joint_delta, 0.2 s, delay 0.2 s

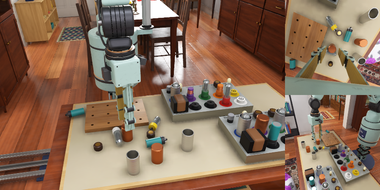R joints 0 42 110 0 29 75, 759 -4 106, -1 0 -100, 97 25 -1, 56. Torso joints 154. Base. Camera 1453 -40 617, -85 12 -52, 16 99 -3

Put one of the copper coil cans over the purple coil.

R499502502496494505500 B500500500
